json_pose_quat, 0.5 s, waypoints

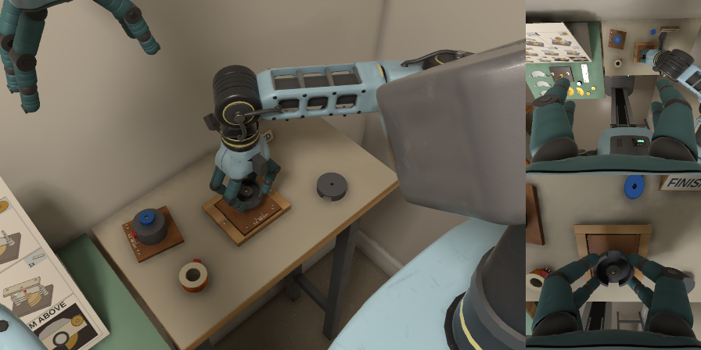R 495 -97 61, 0 0 -100, 5 -100 0, 37, tips 19 -26 130, 19 27 131, -19 27 131, -19 -26 131. L 485 86 446, 0 0 -100, 0 -100 0, 112, tips 19 66 131, 19 -66 131, -19 -66 131, -19 66 131. Base. Camera 46 187 765, 51 -36 -78, -62 -78 -4
{"right": {"position": [0.495, -0.097, 0.061], "rotation": [0.001, -1.000, -0.023, -0.002], "gripper": 0.037, "thumb": [0.019, -0.026, 0.130], "index": [0.019, 0.027, 0.131], "middle": [-0.019, 0.027, 0.131], "ring": [-0.019, -0.026, 0.131]}, "left": {"position": [0.485, 0.086, 0.446], "rotation": [0.000, -1.000, 0.000, 0.001], "gripper": 0.112, "thumb": [0.019, 0.066, 0.131], "index": [0.019, -0.066, 0.131], "middle": [-0.019, -0.066, 0.131], "ring": [-0.019, 0.066, 0.131]}, "base": [0.000, 0.000, 0.000]}

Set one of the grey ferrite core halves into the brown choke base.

{"right": {"position": [0.495, -0.097, 0.046], "gripper": 0.022, "thumb": [0.019, -0.008, 0.125], "index": [0.021, -0.003, 0.120], "middle": [-0.017, -0.001, 0.120], "ring": [-0.017, 0.003, 0.120]}}
